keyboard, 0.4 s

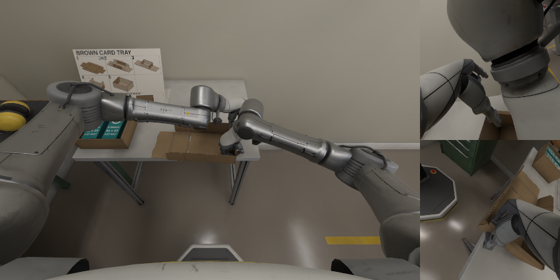R 105 621 400, 34 94 2, -94 34 -3, 1, tips 18 38 121, 19 62 122, 7 50 67, -11 47 60. L 140 526 505, 33 94 7, -86 33 -39, 73, tips 9 10 133, 16 -112 134, 7 -47 81, -11 -43 71. Base. Head 0 52. Camera 649, 0 79 61, 100 0 0

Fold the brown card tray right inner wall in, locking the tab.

R> d4 w2 q1 x1 L> d21 f1 k2 e1
